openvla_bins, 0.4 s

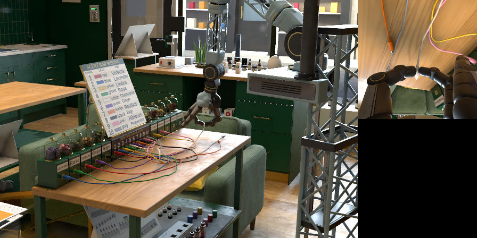R 121 30 2652, -15 91 39, -99 -14 -5, 3, tips 0 -14 158, 30 103 174, 0 12 160, -30 94 176. Base. Camera 1569, 2 -98 -22

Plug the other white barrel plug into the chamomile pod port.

109 115 132 123 75 132 0 128 132 125 128 128 128 128 122 123 128 128 128 128 128 128
